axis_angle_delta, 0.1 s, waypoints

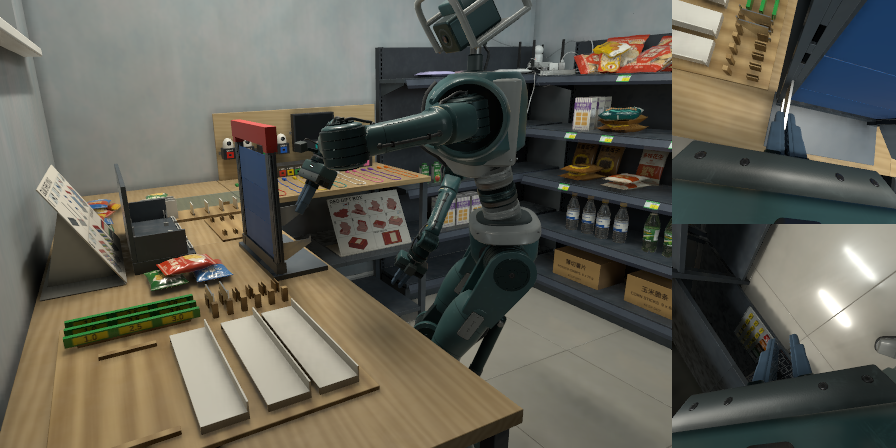R 260 -303 557, 52 -15 -84, -85 -15 -50, 17. L 446 223 972, 42 35 -84, 65 -76 1, 2. Base. Camera 76 1333 1274, 23 -93 -28, -97 -23 -4

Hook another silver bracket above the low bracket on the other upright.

right rotation: 0.48 -0.09 0.87 0.4
left position: 0.1 0.0 -0.3; rotation: 0.95 -0.30 0.08 0.7; gripper: 0.0
base: 0.0 -0.1 0.0
